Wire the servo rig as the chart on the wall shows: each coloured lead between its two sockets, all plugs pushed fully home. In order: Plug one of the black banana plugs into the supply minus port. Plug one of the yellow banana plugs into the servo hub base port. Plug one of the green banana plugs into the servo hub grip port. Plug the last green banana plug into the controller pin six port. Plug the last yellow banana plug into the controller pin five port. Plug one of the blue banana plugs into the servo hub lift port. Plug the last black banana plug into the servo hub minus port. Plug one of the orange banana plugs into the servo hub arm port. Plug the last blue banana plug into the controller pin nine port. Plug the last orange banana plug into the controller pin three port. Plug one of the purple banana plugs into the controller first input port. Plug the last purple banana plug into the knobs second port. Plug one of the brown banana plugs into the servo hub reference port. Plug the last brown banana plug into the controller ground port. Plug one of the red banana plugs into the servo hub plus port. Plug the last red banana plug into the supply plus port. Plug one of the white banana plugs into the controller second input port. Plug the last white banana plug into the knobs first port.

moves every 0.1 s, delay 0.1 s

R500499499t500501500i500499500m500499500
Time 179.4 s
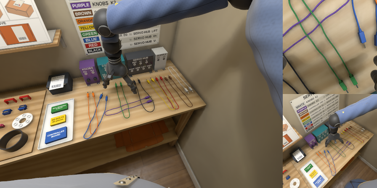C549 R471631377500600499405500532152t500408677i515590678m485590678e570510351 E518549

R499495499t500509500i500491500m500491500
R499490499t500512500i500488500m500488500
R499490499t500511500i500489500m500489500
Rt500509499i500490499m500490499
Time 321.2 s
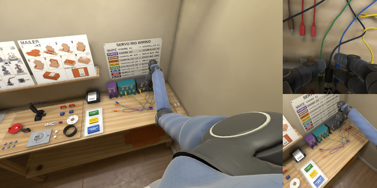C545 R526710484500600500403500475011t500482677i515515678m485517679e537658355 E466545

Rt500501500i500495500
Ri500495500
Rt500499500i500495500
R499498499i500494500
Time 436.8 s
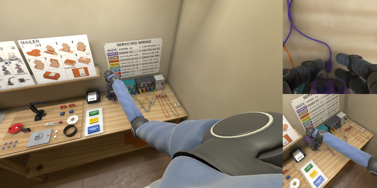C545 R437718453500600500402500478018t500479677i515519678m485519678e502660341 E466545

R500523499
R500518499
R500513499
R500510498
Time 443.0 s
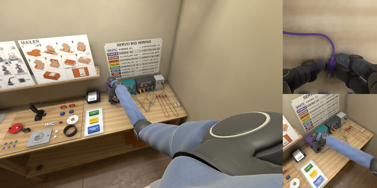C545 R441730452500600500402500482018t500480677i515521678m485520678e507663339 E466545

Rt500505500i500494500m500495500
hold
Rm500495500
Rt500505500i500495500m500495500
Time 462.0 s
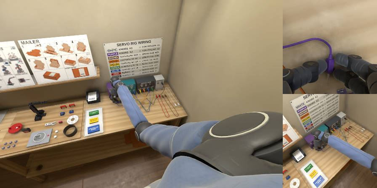C545 R446730453497600501401497512011t500483675i515517677m485517677e508665338 E466545

Ri500498500
Rm500498500
hold
R500499499t500501500
Rt500502500
R500498499
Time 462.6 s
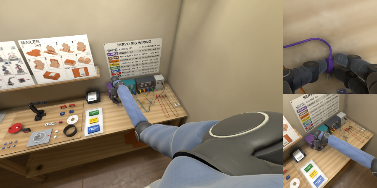C545 R446730453497600501401497512011t500484675i515517677m485516677e508665338 E466545

hold
Ri500498499
Rt500502499
Ri500497499
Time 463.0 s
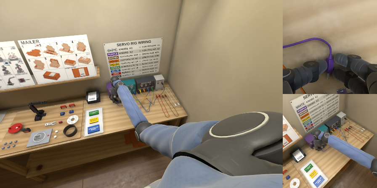C545 R446730453497600501401497512010t500484675i515517677m485516677e508665338 E466545

R500496498i500498500
R500484498
R500471499
R500461499t500502500i500499500m500498499
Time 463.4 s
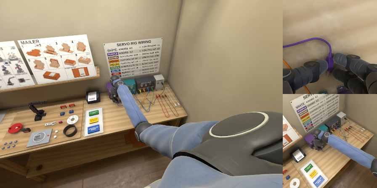C545 R446726453497600501401497512007t500485675i515515677m485516677e508665337 E466545

R499457499500499500500t500502500i500498499m500497499
R497464500500493499500t500500502i500498501m500497501
R494476502499487498500t500500502i500498501
R492488504499484498500t500501501i500498501m500498501
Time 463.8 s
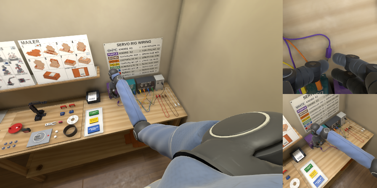C545 R445710454498600501400497505004t500486675i515513677m485513677e506664338 E466545

R492495505500482499500t500503501i500496501m500496501
R494498504500484499500t500504500i500496500m500495500
R496497502500492500500t500504500i500495500m500495500
Rt500502499i500498499m500498499
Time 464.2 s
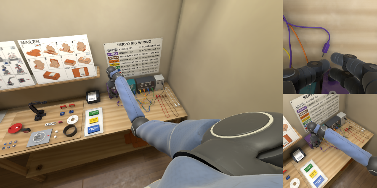C545 R442708456499600500402499481000t500489676i515510678m485509678e503660342 E466545

Rt500504498i500496498m500496498
R500500498500502500500t500502499i500498499m500498499
R499504498500504500500t500496500i500504500m500504500
R498507498500506500500t500489501i500511501m500511501
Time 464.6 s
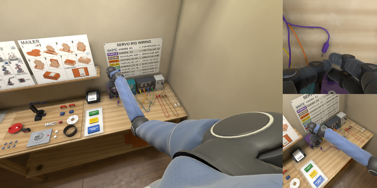C545 R442709456499600500401499483000t500492675i515507677m485507677e502659342 E466545

R498509497500507499500t500488501i500512501m500513501
R498509497500506499500t500491501
R498508497501507500500m500505500
R499507497501507500500
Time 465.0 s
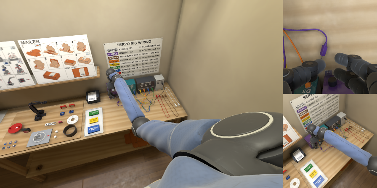C545 R441714456500600500400500493016t500480676i515518678m485519678e503660342 E466545

R499508497500507500500
R498508497500507500500
R497509497500506500500
R498510497500505500500
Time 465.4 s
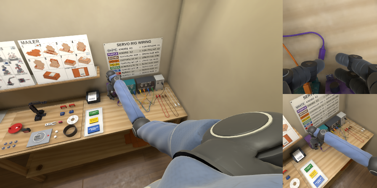C545 R441718455500600500400500504018t500479677i515519678m485520678e504661341 E466545

R499511498500504500500
R500512498
R500511499501501500500
R501508499
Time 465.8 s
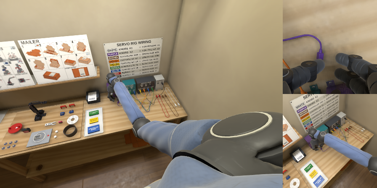C545 R440724454500600499400500508018t500479677i515519678m485520678e505661341 E466545

R502504498
R503502498
R503501498
R503501498
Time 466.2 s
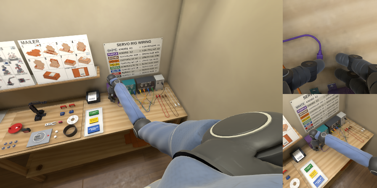C545 R441727454500600500400500509018t500479677i515519678m485520678e506662341 E466545

R502501498
R501501499t500499500
hold
R502498498
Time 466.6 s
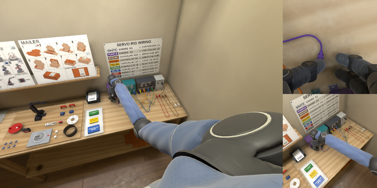C545 R442727454500600500400500509017t500480676i515519678m485520678e506662341 E466545

R503493498t500498501
R506491498
R511493498
R511497498
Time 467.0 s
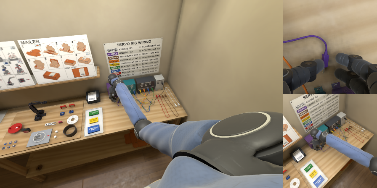C545 R444725454500600500400500509019t500478677i515519678m485520678e507663340 E466545

R505497499t500501500
hold
hold
R498499498500500497500
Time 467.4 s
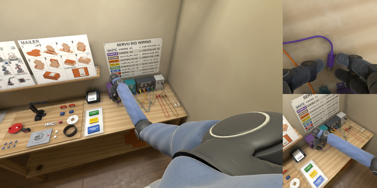C545 R446725454500600500400500509018t500479677i515519678m485520678e508664339 E466545

R497500498499501494500
R496501499499501493500
R496501499499501493500
R497501498499501492500
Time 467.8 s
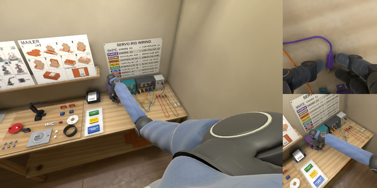C545 R445726454509600499401509510018t500479677i515519678m485520678e508661343 E466545

R498500499500501493500
R498504499500500495500
R499506499500500497500
R499503499
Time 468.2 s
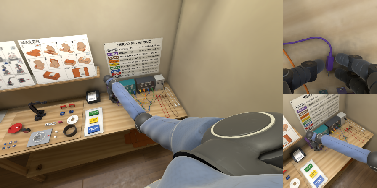C545 R445728454519598498402519510018t500479677i515519678m485520678e508657348 E466545

hold
hold
hold
R500498498
R500499498500500501500
